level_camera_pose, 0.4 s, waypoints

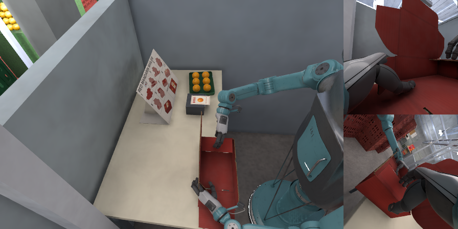R 142 868 593, -30 94 -17, -15 -23 -96, 69, tips 15 5 124, 22 90 125, 4 88 125. L 56 934 397, -9 45 89, 82 54 -19, 49, tips 31 -19 123, 21 -84 125, 4 -82 125. Base. Camera 952, -7 74 67, 100 10 0
R535717398470594483485477404069t500500500i500500500m500500500 L514734349491545589582554481049t500500500i500500500m500500500 B500500500

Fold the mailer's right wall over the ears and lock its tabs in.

R535717398470593481487476404068i499500500 L514737350490547588581554480056t484508501i500502501
